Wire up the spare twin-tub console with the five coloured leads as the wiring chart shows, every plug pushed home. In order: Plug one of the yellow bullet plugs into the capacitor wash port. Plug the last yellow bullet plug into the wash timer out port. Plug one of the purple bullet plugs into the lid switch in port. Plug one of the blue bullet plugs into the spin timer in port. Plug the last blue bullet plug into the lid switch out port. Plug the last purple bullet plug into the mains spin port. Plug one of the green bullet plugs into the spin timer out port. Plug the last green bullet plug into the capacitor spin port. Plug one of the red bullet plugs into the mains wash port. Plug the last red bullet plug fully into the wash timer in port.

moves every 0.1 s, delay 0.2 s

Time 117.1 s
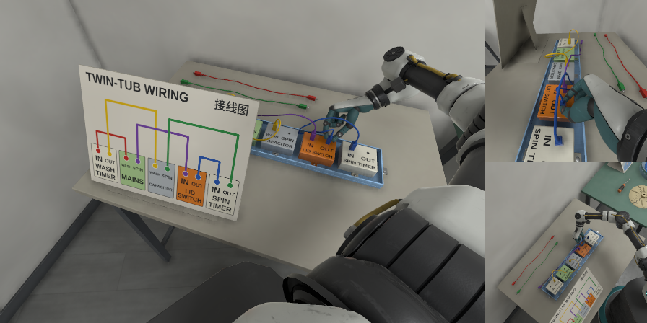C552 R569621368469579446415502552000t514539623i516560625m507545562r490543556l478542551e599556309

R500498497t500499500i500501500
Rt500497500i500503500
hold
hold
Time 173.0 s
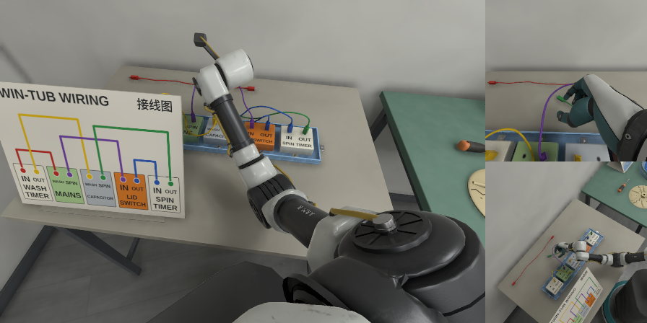C552 R477614410445580523539501592016t515525625i515569625m506543574r490540566l479539559e519613308

R502515507
R501506503
hold
R500498499
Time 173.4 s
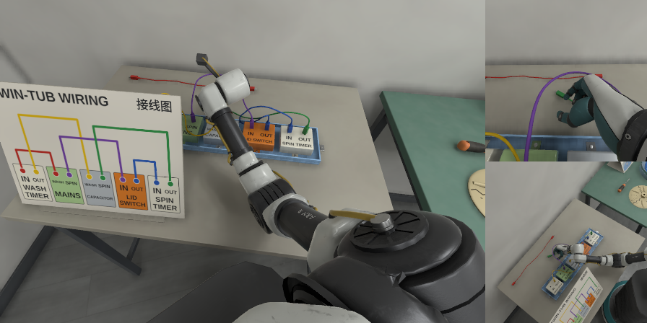C552 R477624414444580523539501592016t515525625i515569625m506543574r490540566l479539559e520614308

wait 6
R500498499
hold
hold
hold
R501502507500499500500
R502506515500498500500
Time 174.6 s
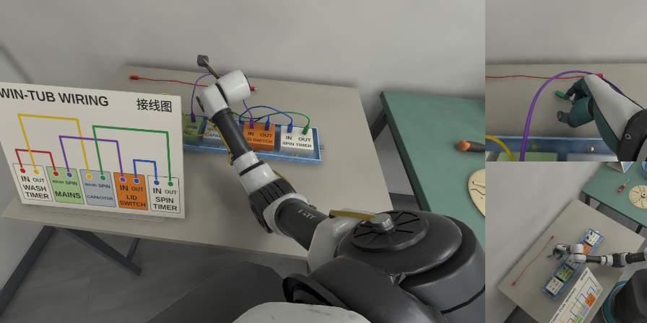C552 R477624415444580524540500592016t515525625i515569625m506543574r490540566l479539559e520613308

R502508519
R502507519
R502505516
R501502513
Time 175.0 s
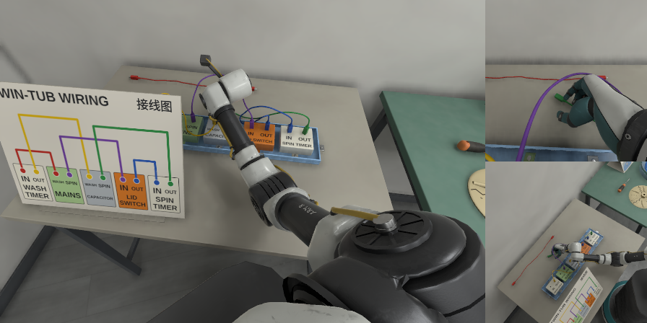C552 R478627421444580522538501593016t515525625i515569625m506543574r490540566l479539559e520609313

R500502510
R498504508
R497506505500499499500i500499500
R495506504
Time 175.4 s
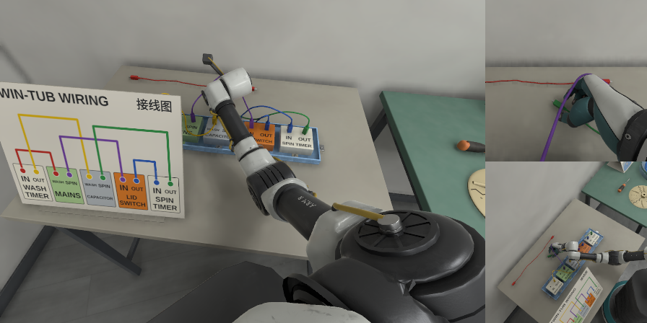C552 R478630427444580523538500592016t515525625i515569625m506543574r490540566l479539559e518606316

R495506503
R495505501i499498500
R497502500
hold
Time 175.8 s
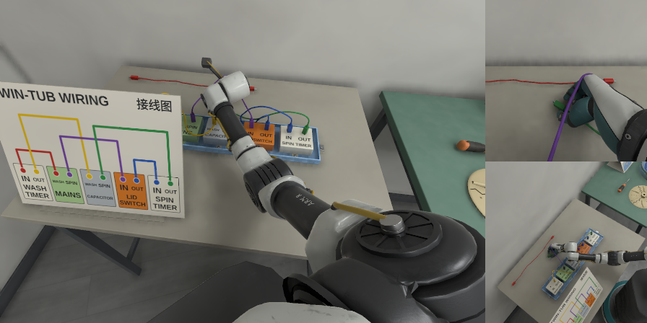C552 R477633428444580524538499592016t515525625i515569625m506543574r490540566l479539559e517605317

hold
Rt499506500i500494500
hold
Rt499506500i501494500
R499499499t499506500i501494500
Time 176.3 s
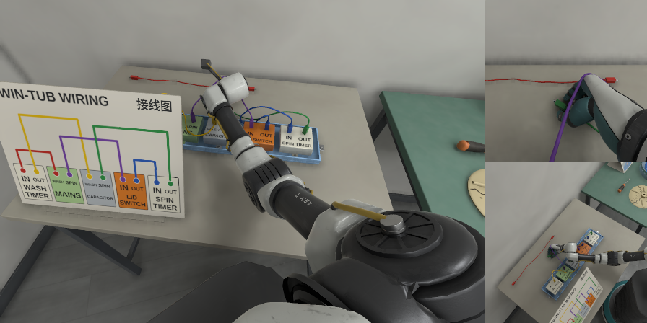C552 R477634429444580524538499592012t516528625i515565626m506543574r490540566l479539559e516605317

Rt499506500i501494500
Rt499506499i501494500
Ri500495498
Rt499511497i501490497m500500498r500500498l500501499
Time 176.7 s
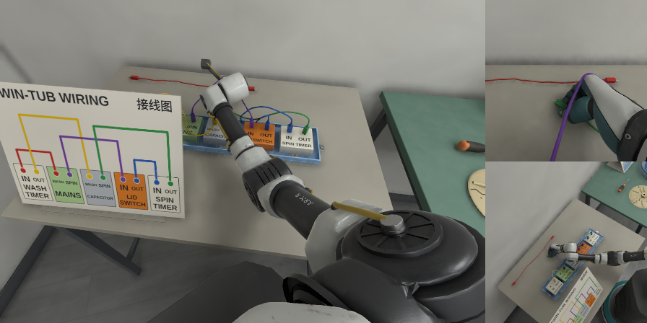C552 R477634429444580524538499592004t516533625i516559626m506543574r490540566l479539559e517605317

Rt500515495i502486495m500500497r500500497l501500497
Rt500516495i502485495m500500497r500500497l501501497
Rm500500497r500500497
Rm500500497r500500497l501501498
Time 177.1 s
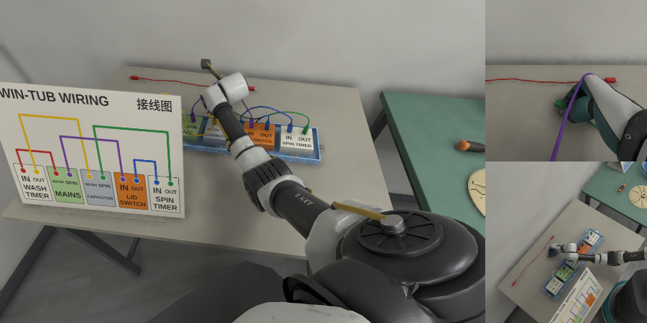C552 R477634429444580524538499592001t516535625i516558626m506543572r490540564l479539557e517605317

Rm500500497r500500497l500500498
hold
Rm500500497r500501497l500500498
R499498498
R499495494m500500497r500501498l500501498
R498491488
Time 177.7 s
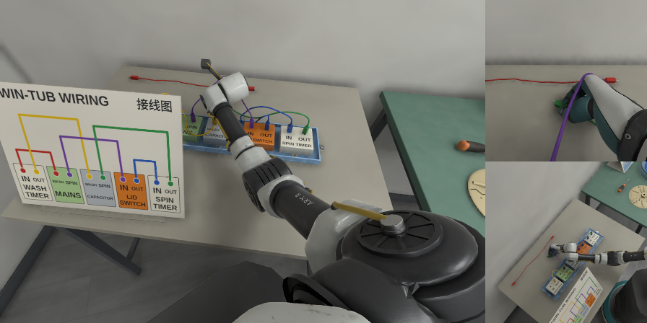C552 R477634429444580524538499592001t516535625i516558626m506544567r490541559l479540553e517605317

R497487481m500500497r500501498l500501499
R497485477t502513496i502488496m500501498l500501499
R498482475t502509497i502491497r499501499
R499481475t502510497i502490497r499501500
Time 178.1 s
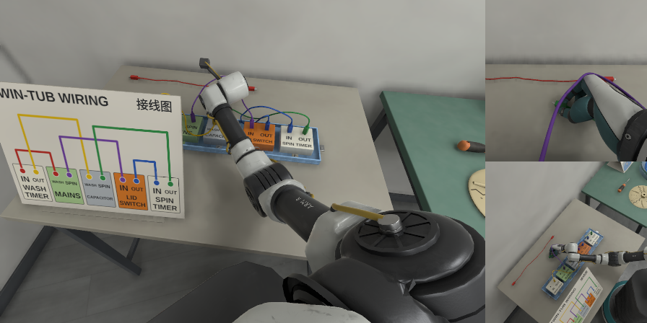C552 R476630423444580523538500593001t514535625i516558626m506544564r490542557l478541552e518610312

R499481478t502509497i501491497m500500501l501500501
R500483483t502510497i501490497
R500485488t502509498i501491497
R500489491t501508498i501492498m500500501r500500501
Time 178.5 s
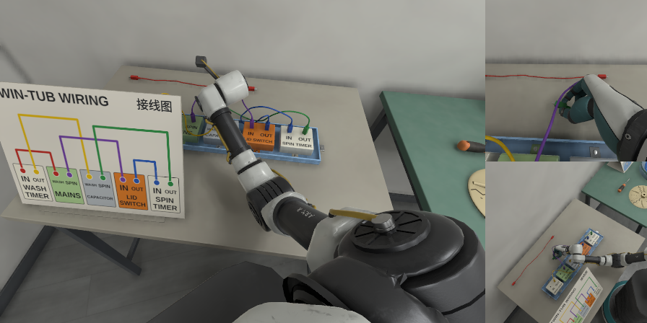C552 R476623414444580523538500593002t514535625i516558626m506545564r490542557l478542552e519613308

R500492494l500499501
Rt502508498m500500502r500500502
R500498499
hold
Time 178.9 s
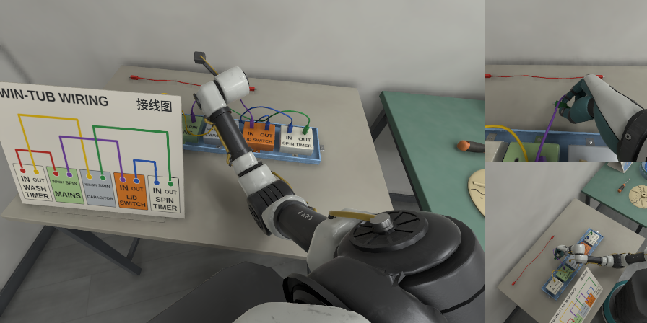C552 R476620411444580523538500593002t514535625i516558626m506545565r490542558l478541553e520614307

hold
hold
R510495495500500499500
R521490491499500496500
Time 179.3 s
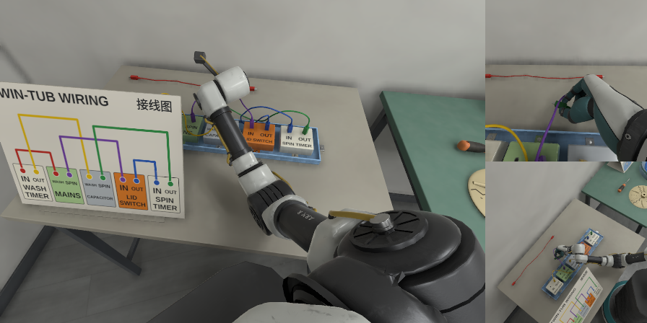C552 R476620411444580522537500593002t514535625i516558626m506545566r490542559l478541553e520614307

R523477489497499490500
R517464489497497485500t502509498i502491497
R508455491502489483500t502510497i502490496
R502454493508481484500t502512497i502489496m500500498r500500499l501501499
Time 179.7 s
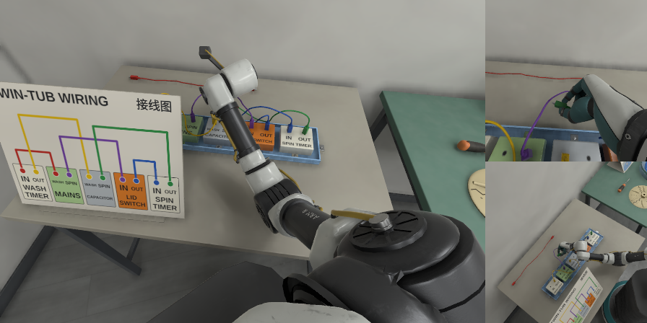C552 R484612407455587519536498593002t514535625i516558626m506545566r490542559l478541553e522612310

R500458496513476486500t502511497i501490497r500500498
R501464497516474488500t502508498i501492498m500500499r500500499
R501470496517475489500t502508498l500500501
R502474493518476489500i501491497m500500501r500500501
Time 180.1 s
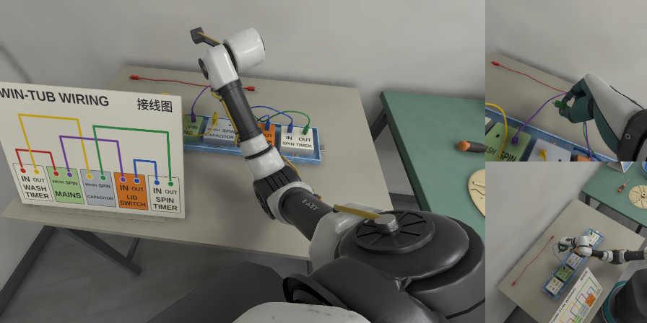C552 R486596406467592522503478597002t514535625i516559626m507545565r490542558l479541552e525609315

R504479489518476488500l500499501
R507483485518477486500
R509489480518479484500t502510497i502490497
R509494477517480482500t502512497i502489497m500500499r500500499l500501499
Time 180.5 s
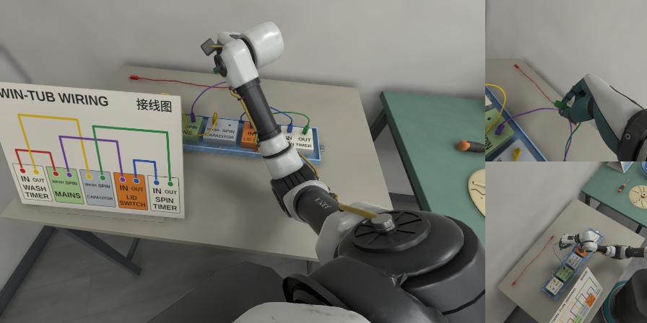C552 R488587403475590536464457583002t514535625i516558626m507545565r490542559l478541553e536609315

R507497475517481480500t501510497i501490497
R505499474518482480500t501511497i501489496r500500498
R504502474518482480500t501508498i501491497r500500499
R502504476517482480500
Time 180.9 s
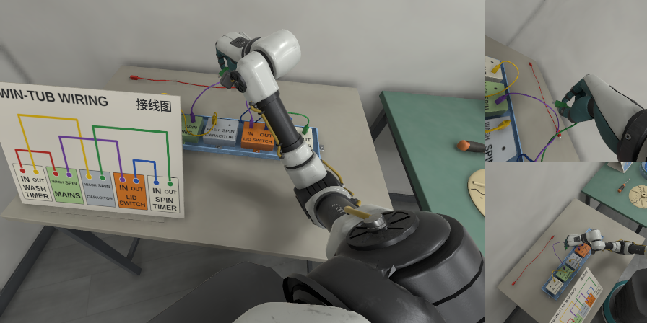C552 R492586394487584553432454557002t514535625i516558626m507545565r490542558l478542552e549612310

R501509479517482479500t502510497i501490497r500500501
R501515481516481479500t502509498i501492498m500500501l501499501
R501523483514479480500
R501529485512478480500i502491497
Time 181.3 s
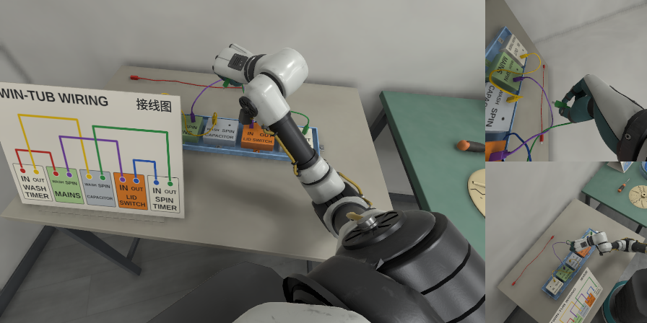C552 R493590386494571570409468525002t514535625i516559626m507545565r490542558l478541552e559613304

R501535489510479482500
R501539492508480484500t502510497i502489497
R501538497505485488500t502508497i501492497
R500533500503490493500t502509497i501491497
